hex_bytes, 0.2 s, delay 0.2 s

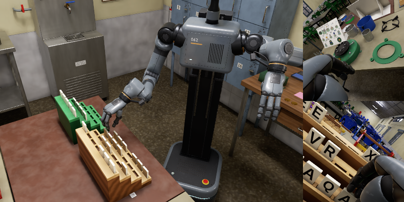R -188 820 1002, -21 97 -15, -80 -26 -54, 18, tips 17 30 123, 25 64 125, 6 64 125, -13 40 66. L 429 574 818, 0 100 0, 32 0 95, 96, tips 17 13 122, 29 -106 123, 6 -107 125, -18 -107 121. Camera 954, 1 56 83, 100 -1 0

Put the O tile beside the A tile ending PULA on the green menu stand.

9917838567F07FB802D03800800800800800800800800800800800800800800800800800800000800800800800800800800800800800800800
